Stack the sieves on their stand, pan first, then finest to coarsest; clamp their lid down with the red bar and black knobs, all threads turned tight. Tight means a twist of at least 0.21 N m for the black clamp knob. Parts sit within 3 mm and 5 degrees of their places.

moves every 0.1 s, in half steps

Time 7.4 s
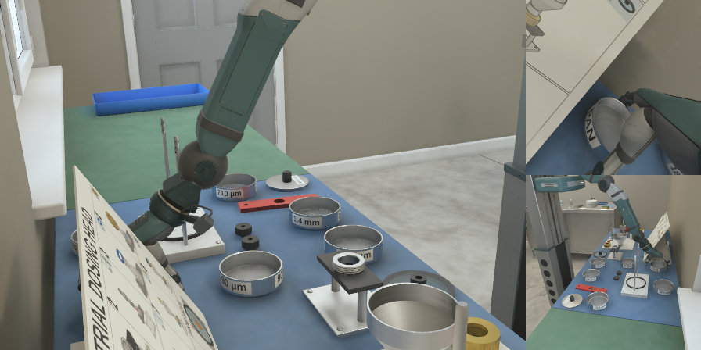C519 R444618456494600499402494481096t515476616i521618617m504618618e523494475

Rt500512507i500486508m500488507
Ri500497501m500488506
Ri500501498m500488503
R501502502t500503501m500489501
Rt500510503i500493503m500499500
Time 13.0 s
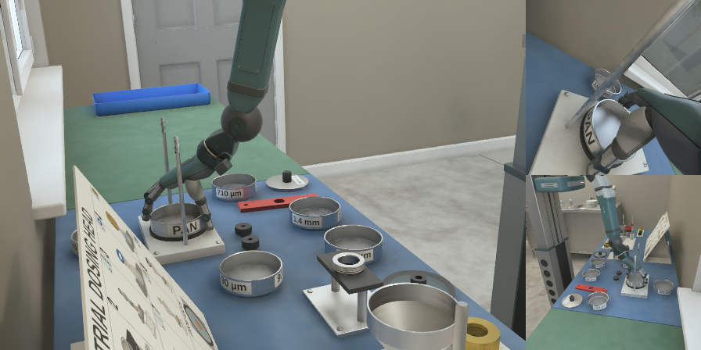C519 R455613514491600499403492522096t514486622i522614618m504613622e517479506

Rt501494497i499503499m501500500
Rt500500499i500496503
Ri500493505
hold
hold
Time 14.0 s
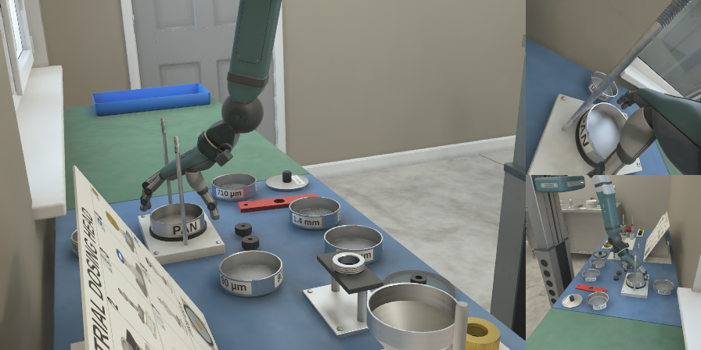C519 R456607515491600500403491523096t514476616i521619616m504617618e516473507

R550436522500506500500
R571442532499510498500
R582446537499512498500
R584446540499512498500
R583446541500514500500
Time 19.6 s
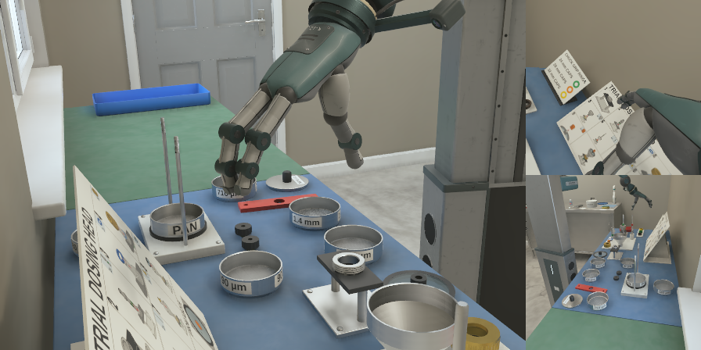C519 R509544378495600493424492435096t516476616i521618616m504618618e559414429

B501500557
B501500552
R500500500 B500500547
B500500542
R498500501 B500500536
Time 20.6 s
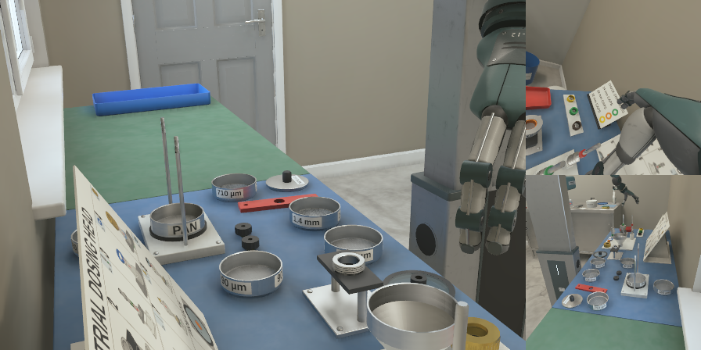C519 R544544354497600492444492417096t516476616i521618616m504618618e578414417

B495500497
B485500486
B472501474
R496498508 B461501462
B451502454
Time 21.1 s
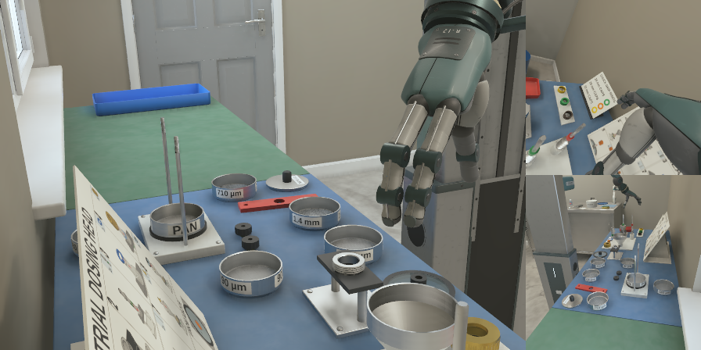C519 R531544369497600492439492421096t516476616i521618616m504618618e570414429

B443503447
R501498502 B438503443
B437503443
B437503442
B440503443
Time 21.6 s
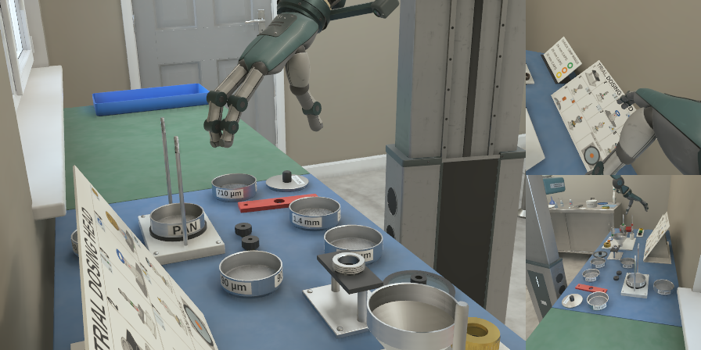C519 R498544422495600493424492436096t516476616i521618616m504618618e549414472

B445503449
B453502457
B463502467
B475501477
R501502494 B487501489
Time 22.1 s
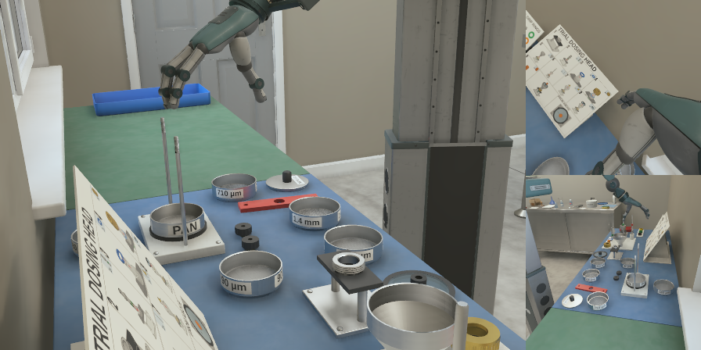C519 R482543463494600493415492448096t516476616i521618616m504618618e539414504

hold
R499502496
hold
hold
hold
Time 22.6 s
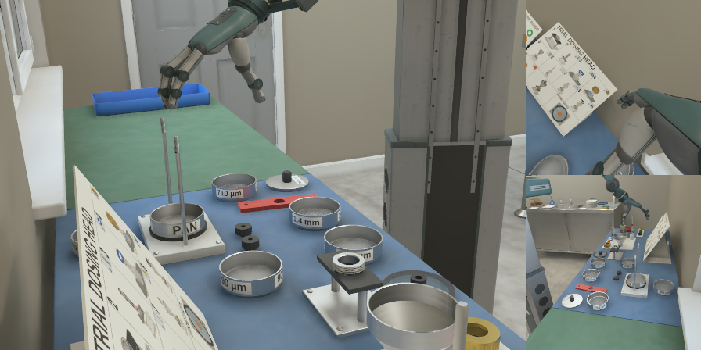C519 R481544463494600494415492449096t516476616i521618616m504618618e539414505

hold
hold
B500500500
R500506500e500506500
R500516500e500516500
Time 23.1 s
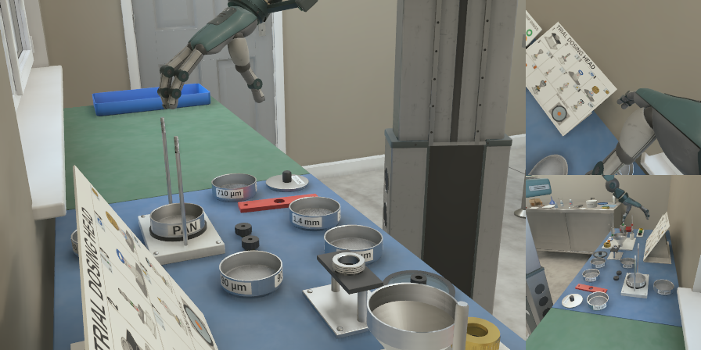C519 R481544463494600494415492449096t516476616i521618616m504618618e539415505

R500526500e500526500
R500536500e500536500
R500544500e499544498
R500552500e496550498
R500548500e497546499
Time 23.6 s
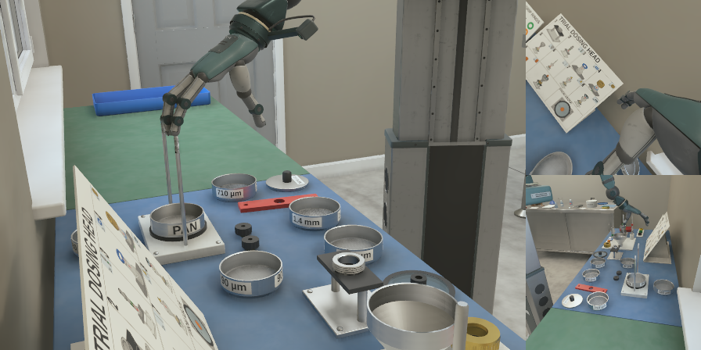C519 R481555463494600494415492449096t516476616i521618616m504618618e538425505

R500542500e500542500
R501538502e501540502
R501544502e500544500
R500544500e500544500
R500544500e500544500
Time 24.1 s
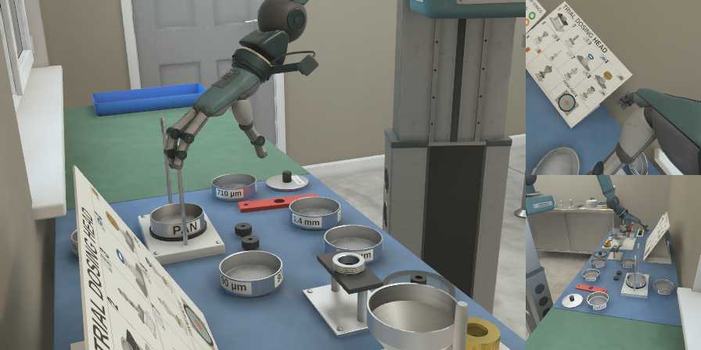C519 R481567463494600494415492449096t516476616i521618616m504618618e538437505

R500544500e500544500
R500544500e500544500
R500542500e500542500
R500540500e500540500
R500538500e500538500
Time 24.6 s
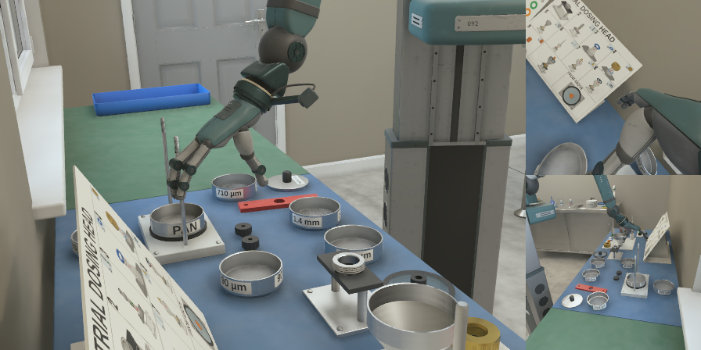C519 R481579463494600494415492449096t516476616i521618616m504618618e538449505

R500536500e500538500
R500536500e501536502
R500540500e500540500
R500540500e500540500
R500538500e500540500
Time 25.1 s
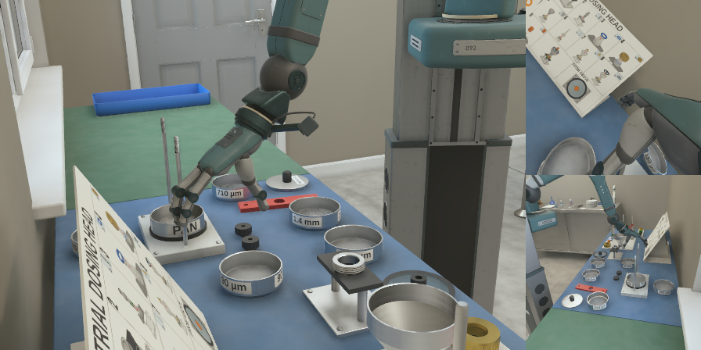C519 R481590463494600494415492449096t516476616i521618616m504618618e538460505

R500536500e501538502
R500532500e504534502
R500522500e504524502
R500510500
hold
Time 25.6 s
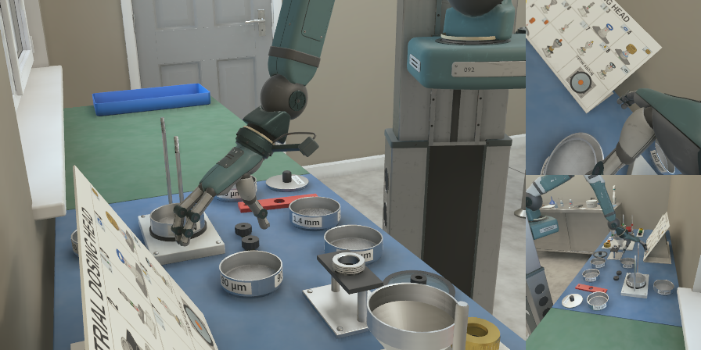C519 R481596463494600494415492449096t516476616i521618616m504618618e539467505

hold
hold
hold
R512504507
R524508515502498499500
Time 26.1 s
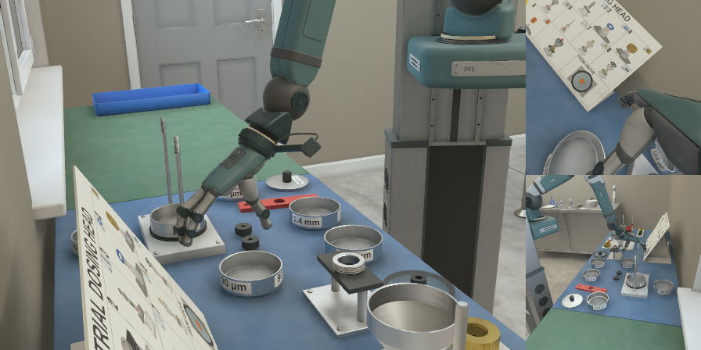C519 R483597464494600494415492449096t516476616i521618616m504618618e539467505

R540512524504496499500
R552520531504496499500
R543528525
R524534515502498499500
R510534508
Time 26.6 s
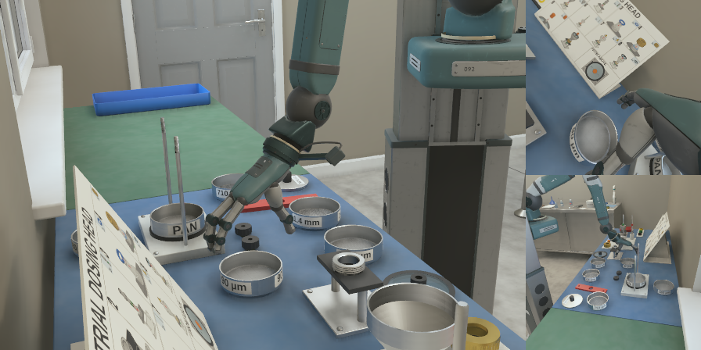C519 R492604470495600497416494446096t516476616i521618616m504618618e539468504

R503526501
R500514500
hold
hold
hold
R500512500
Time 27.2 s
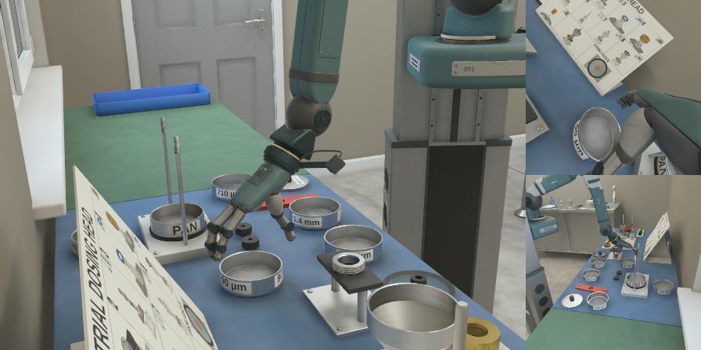C519 R492606470495600497416494446096t516476616i521618616m504618618e537471504

R502526499
R502538499
R499546498
R500542500
R500530500
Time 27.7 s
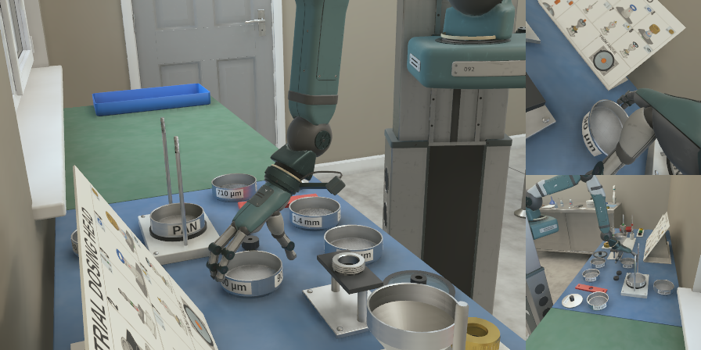C519 R493616470495600497416494446096t516476616i521618616m504618618e534480501

R500514500
R500504500
hold
Rt500502502i500495504m500495504
Rt500512507i500489507m500489507
Ri500494505m500489507
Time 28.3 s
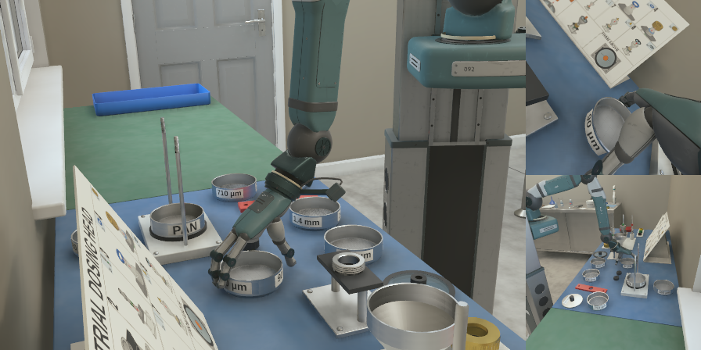C519 R492618470495600496416494446096t515478619i521616619m505613621e534481501

Rt500510505i500502498m500488504
Rt500504501m500488501
Rt500509503i500490504m500498500
Rt500524505i499478508m500493501
Rt500540505i499470509m500488502
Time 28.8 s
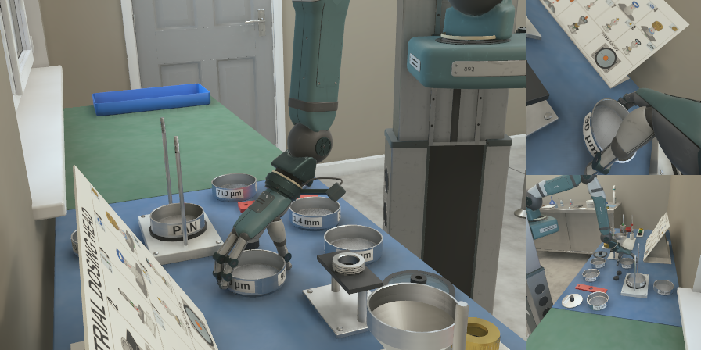C519 R493618470495600496416494446096t516487623i521611621m504607625e534481501

Rt500544504i499470507m500484502
Rm500484501
Rt501539503i499470507
Rm501483501
hold
R498502501
R500492500
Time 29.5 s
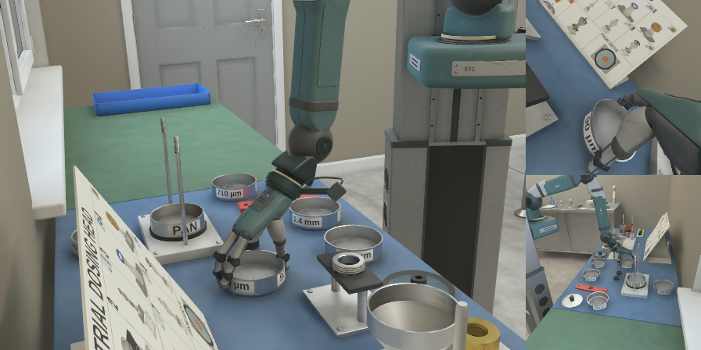C519 R493618470494600496416493446096t515491624i522612621m504607625e534481501

R502476503
R508454519502502499500
R514432539502506499500
R520422556500508500500
R521424568500510500500
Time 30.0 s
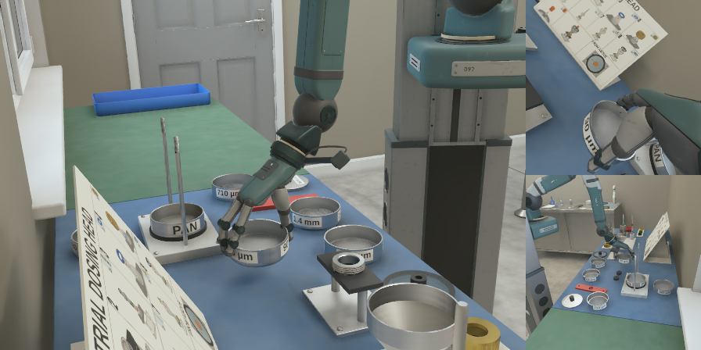C519 R496604477494600497414493449096t515492624i523610622m503607625e538467507

R507436579502516499500t501537502i496470506m503481501
R490450590502520499500
R469470595500524500500
R450486595500526500500
R437500590502524499500
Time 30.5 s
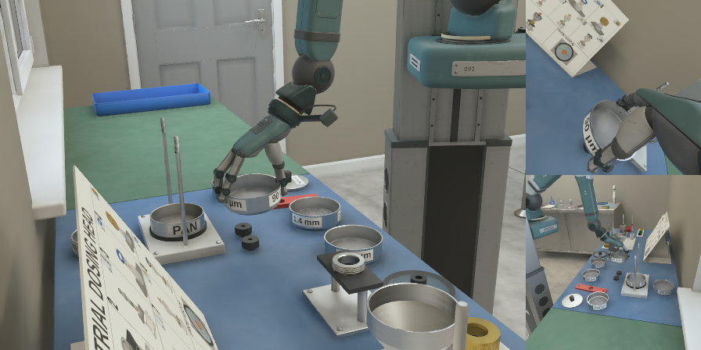C519 R491593501494600497406494466096t515492624i522610623m503607626e539456522

R427506582502522499500
R416514568500518500500
R407522552501514502500
R408524535501510502500
R415522523500508500500
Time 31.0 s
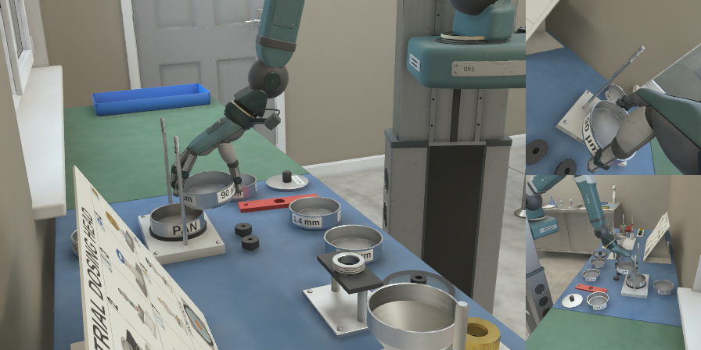C519 R469597516494600499402494481096t515493624i522610623m503607626e530464531

R429518509
R445514496i496472505
R468514492
R488514496m504480500
R497508499
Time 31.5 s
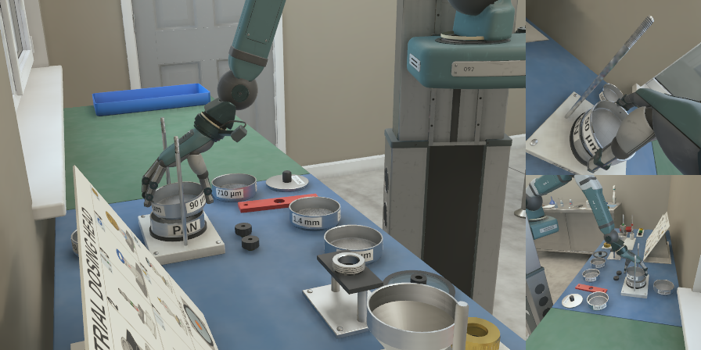C519 R456602516495600499402495483096t515493624i522609622m503607626e526472532

hold
hold
hold
R500500500499500503500
R499500498496502505500
R499502498494504506500
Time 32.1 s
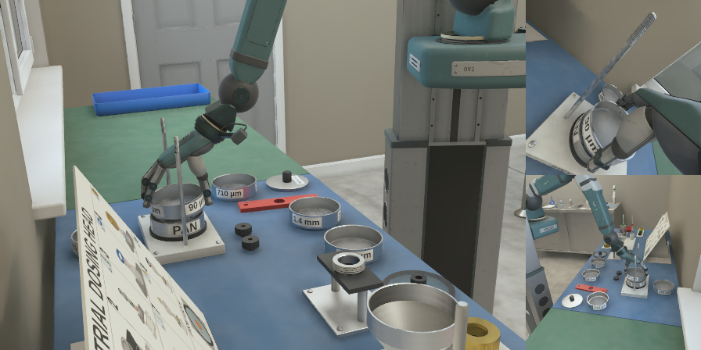C519 R456602516493600498402492484096t515493624i522609622m504607625e525473532

R499502498494506506500
R499504498494504506500
R499506498496504505500
R499510498498502504500
R500512500t500536502i496473505m503479501
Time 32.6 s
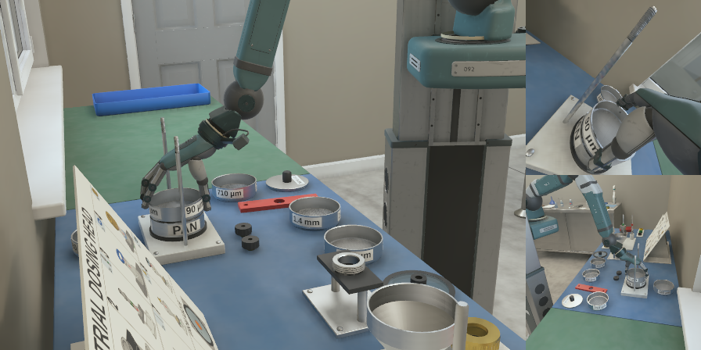C519 R455604515488599494402487488096t515493624i522609622m504607625e524475531

R502508499
hold
hold
R500500500500500500500
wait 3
R500500500500500500500
hold
hold
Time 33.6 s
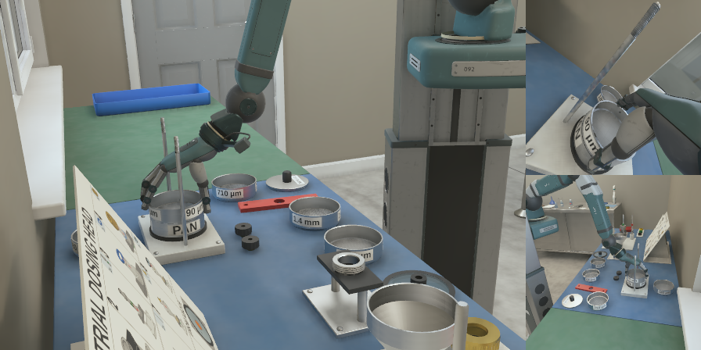C519 R455605515486599494402486488096t515493624i521609622m505607626e524476531

hold
Rt500534502i497475505m502480501
Rt500516502i498488503m501490501
Rt500499500i500501500m500501500
Rt500498500i500503499m500503499
Rt500497499i500504497m500504497
Rt500493497i500507495m500507495
Rt500491495i500506495m500507495
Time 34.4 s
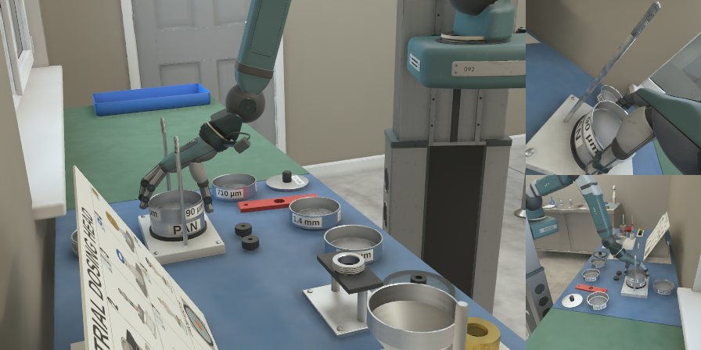C519 R455605515486599494402486488096t515487623i521614620m504611623e524476531

Rt500493497i500502499m500502499
Rt500498499i500495503m500498501
hold
hold
R500498500t500500499i501500500m500501499
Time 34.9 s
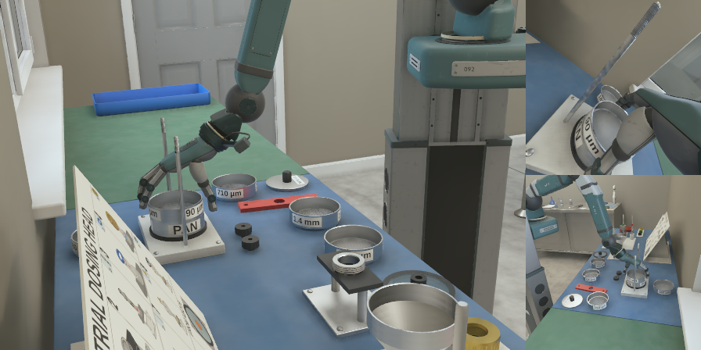C519 R455605515486599494402486488096t515481620i521612620m504613622e524476531

R500488500499500498500t500495496i500505496m500506496
R499476498501500497500t500496498i500504498m500504498
R485456496
R466438492501498497500t500499500
R438440486504496495500
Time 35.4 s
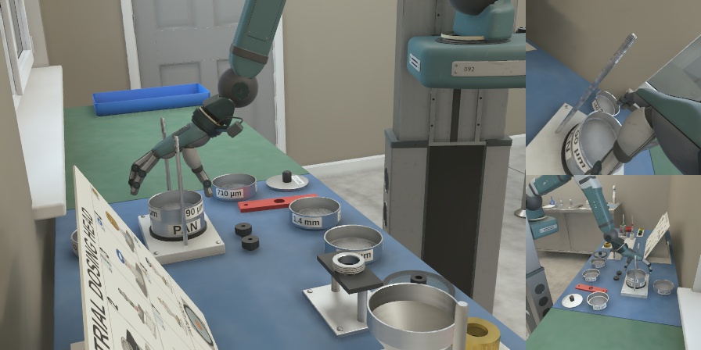C519 R452596514488599494402488487096t515477618i521617618m504617619e527470532

R413452481504496495500
R402458479504496495500
R400464480504494495500
R407496480505496497500
R419532482503496498500
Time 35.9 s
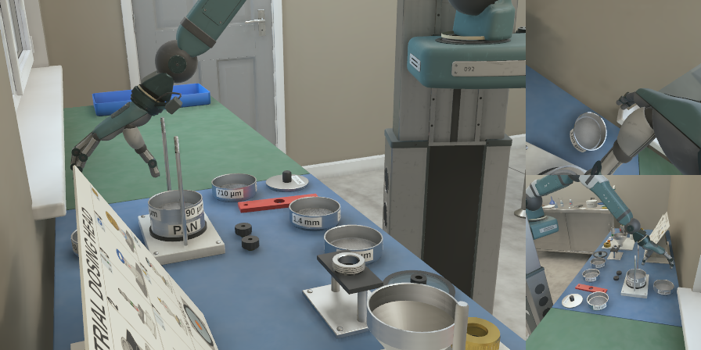C519 R427587509494600498402494483096t515477618i521616618m504617619e523478530

R442560488
R465574494
R484566498
R494550499
R497536499
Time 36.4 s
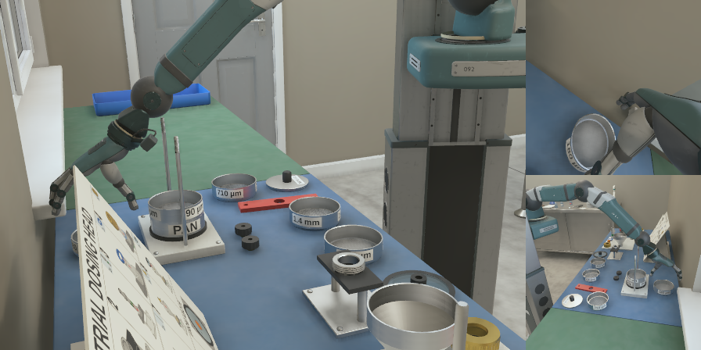C519 R418603507494600499402494482096t515477618i521616618m504617619e518499529

R500528500
R500516500
hold
hold
hold
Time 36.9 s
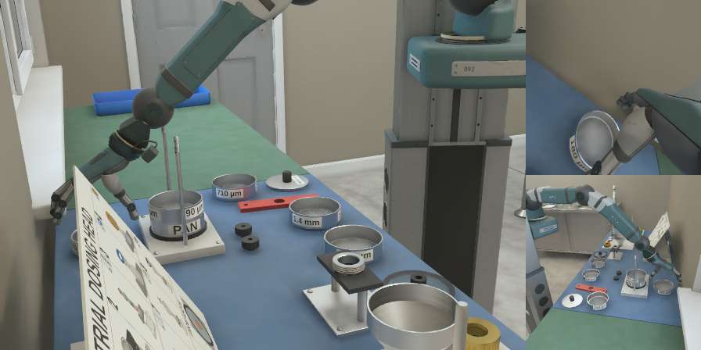C519 R418607507494600499402494482096t515477618i521616618m504617619e518503529

R500510500
R498524501
R498538501
R498544501
R493536500
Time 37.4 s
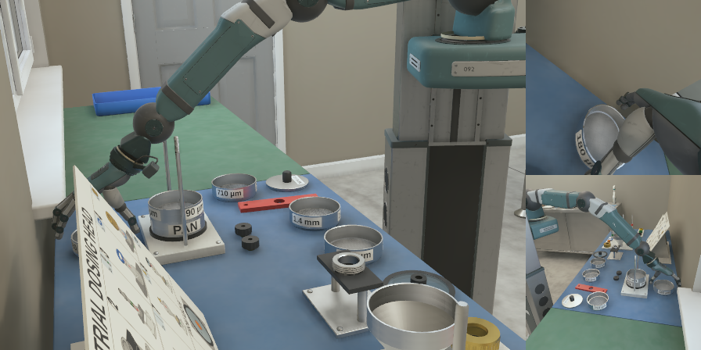C519 R417615507494600499402494482096t515477618i521616618m504617619e517510529

R484522498
R482512498
R483506497
hold
hold
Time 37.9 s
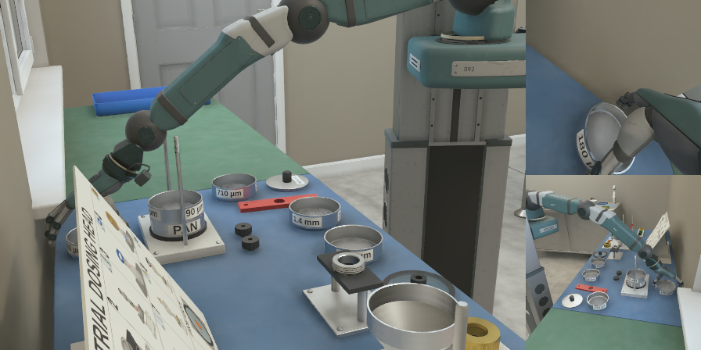C519 R413617506494600499402494482096t515477617i521616618m504617619e518520529

hold
R508502502t499501500
R518504502
R522504504
R522502504
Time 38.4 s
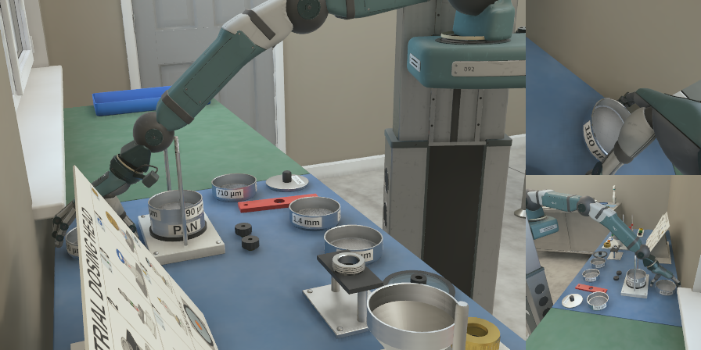C519 R417618507494600499402494482096t515478617i521616618m504617619e518515529

R514500503t501500500
hold
Ri500499500
Rt500504503i500497501m500493504
Rt500512506i500498501m500487506
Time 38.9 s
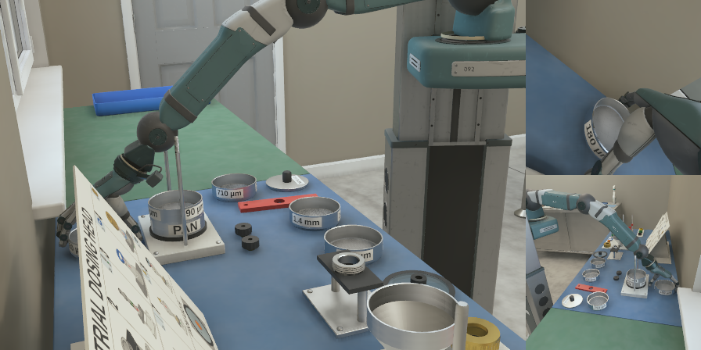C519 R418618507494600499402494482096t515479619i521615618m504613622e517513529

Ri500499500m500487505
Rt500512505i500501500m500493502
Rt500499499i500499500m500501500
Rt500512502i500491503m500496500
Rt500526503i499481506m500488502
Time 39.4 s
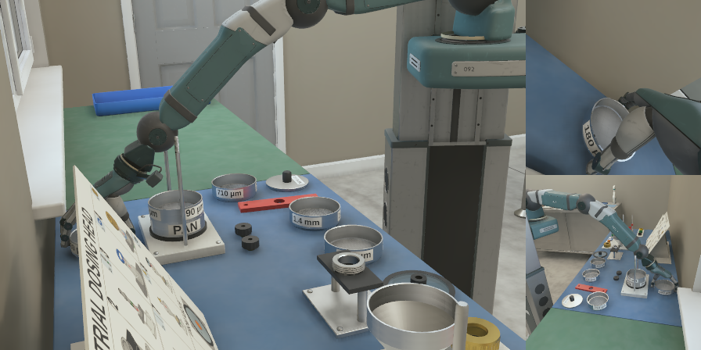C519 R418618507494600499402494482096t515492623i521610620m504607624e517513529

Rt501538502i499477506m500485502
Rm500485501
Rt501534501i500480505m500484501
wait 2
R500490500m501484501
R500476500
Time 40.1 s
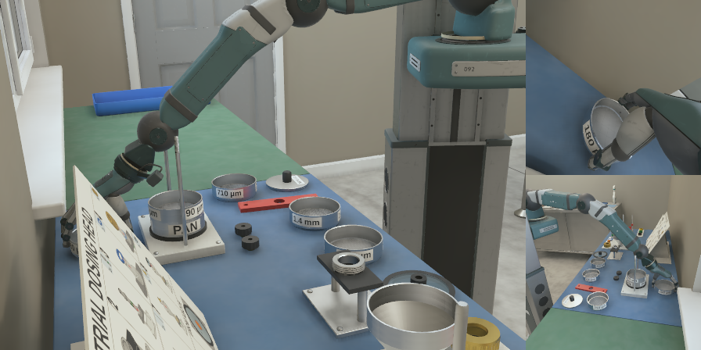C519 R418617507494600499402494482096t516495624i521609621m504607625e517512529

R500448500
R501422502
R501408502
R507404503
R528410506
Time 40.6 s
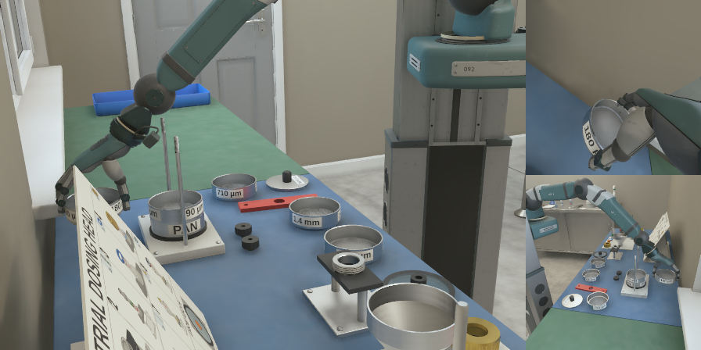C519 R419598507494600499402493482096t515495624i522608621m504607625e519493530

R554424510
R578454516
R593480520
R598496521
R598502521501502497500
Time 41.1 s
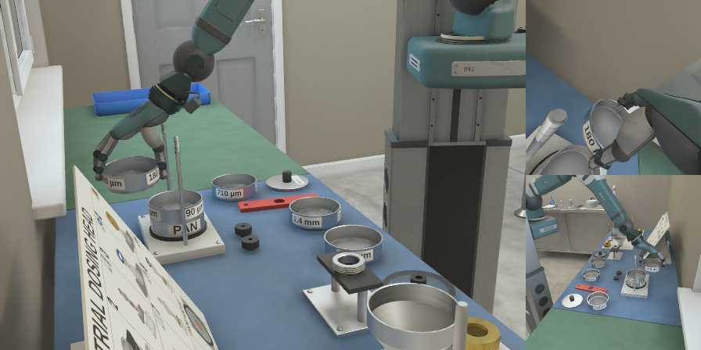C519 R439586512493600499402493482096t515495624i522609621m504607625e527469531

R591508519
R575514515i498479504m501482501
R544528509
R517538503
R503534501
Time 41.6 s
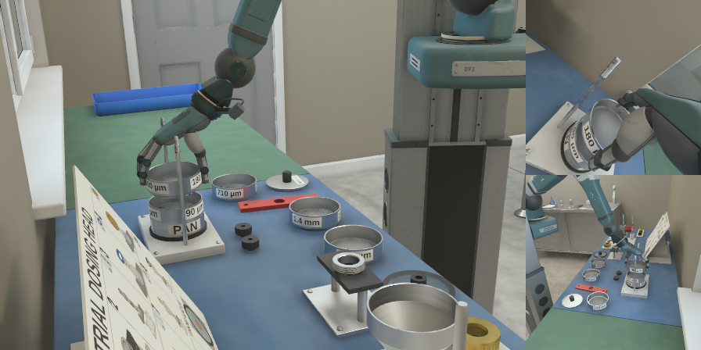C519 R456592515494600499402494483096t515494624i521608621m504607625e530465532

R500522500
R500510500
hold
hold
hold
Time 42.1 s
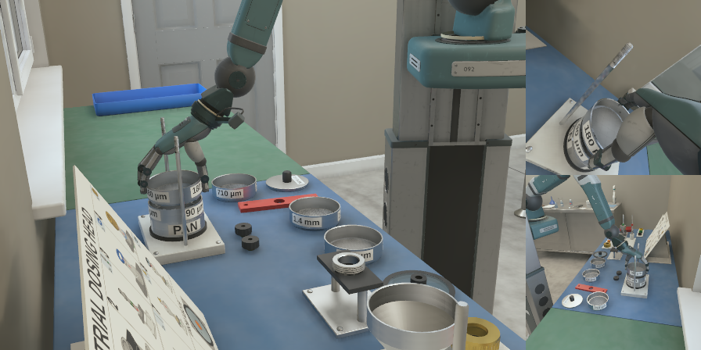C519 R455595515494600499402494483096t516495624i521608621m504606625e528467532

R501500502498502501500
R501502502495504503500
R501506502493506504500
R501510502495506503500
R501514502
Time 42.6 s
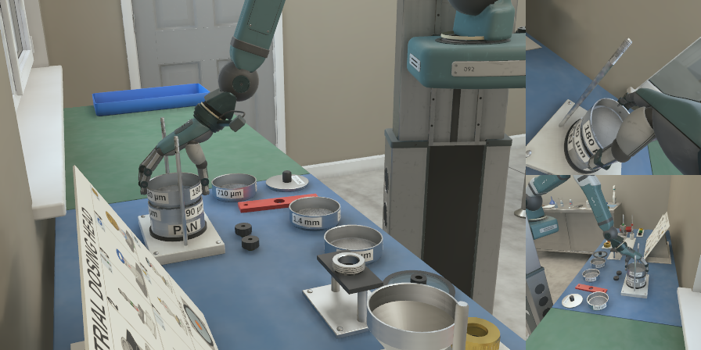C519 R455597516492600496401491487096t516495624i521609621m504607625e527469532

R501514502
R500508500
R500502500
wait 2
Rt501525502i499486504m501487501
Rt500508502i499495502m501496501
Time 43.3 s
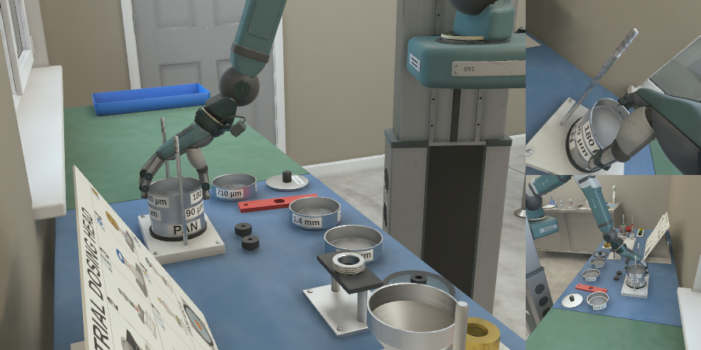C519 R456599516492600496401491487096t516494624i521609621m504607625e527470532

Rt500499500i500501500m500501500
R500502500500500500500t500497500i500502498m500502498
Rt500497500i500503497m500504497
Rt500488495i500510493m500507495
Rt500487493i500513491m501507495
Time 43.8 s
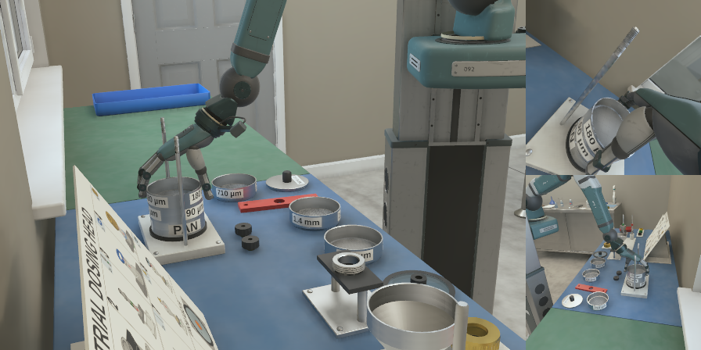C519 R456599516492600496401491487096t515486622i521615617m504612622e526470532

Rt500489494i500509495m501502499
Rt501498498i500500501m500498501
Rt501502501i500494505m500497502
Rt501504502i500491507
Ri500491507
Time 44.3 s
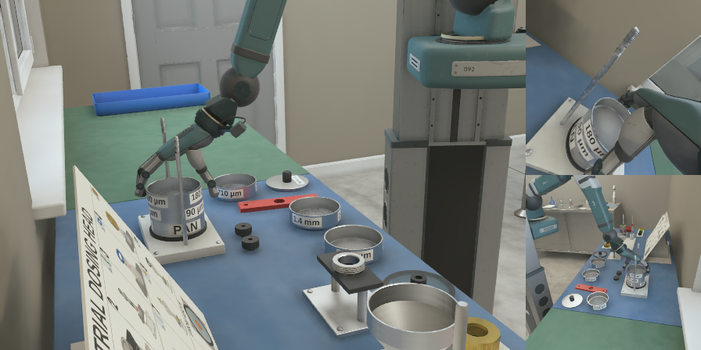C519 R455599516491600496401491487096t516479618i521618616m504613621e526470532

Ri500494504
R500498500t499498499i500502498m500505496
R500492500t498495497i500504497m500505497
R500484500t497495497
R500470500
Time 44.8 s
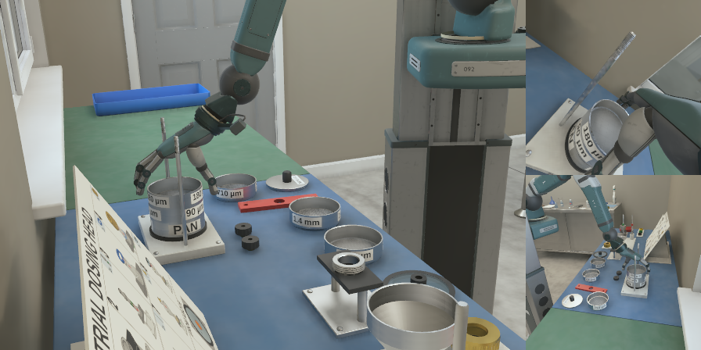C519 R455597516492600496401491487096t515477617i521618617m504618618e527469532

R500460500t501499499
R500464500
R500474500
R499486498
hold
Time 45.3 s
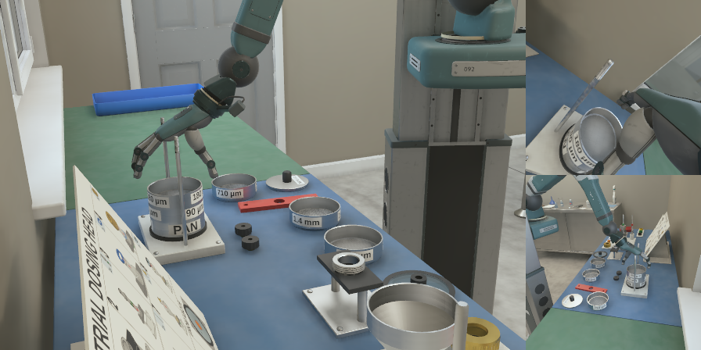C519 R455590516491600496401491487096t516476616i521618617m504618618e531463533

hold
hold
R500496500
R500484500e500484500
R500468500e500468500
R500454500e503456501
